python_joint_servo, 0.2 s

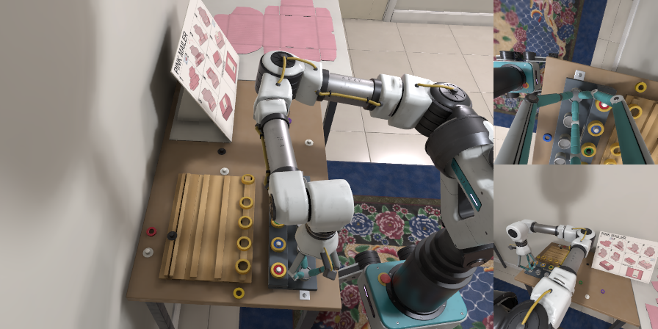R joints 113 20 -89 108 -82 91 -64, 449 49 41, 0 0 -100, 89 -47 0, 12, tips 0 -13 200, 11 7 199, -11 5 200. Torso joints 163. Camera 651 394 907, -10 -61 -79, -99 14 2
arm.servo_j([1.967, 0.354, -1.556, 1.886, -1.437, 1.592, -1.124])
arm.gripper.move(0.012)
arm.move_thumb(0.000, -0.013, 0.200)
arm.move_index(0.011, 0.007, 0.199)
arm.move_middle(-0.011, 0.005, 0.200)
torso.move(0.163)

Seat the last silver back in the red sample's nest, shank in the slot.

arm.servo_j([1.996, 0.353, -1.530, 1.879, -1.401, 1.619, -1.127])
arm.gripper.move(0.025)
arm.move_thumb(0.000, -0.019, 0.201)
arm.move_index(0.017, 0.010, 0.201)
arm.move_middle(-0.016, 0.010, 0.202)
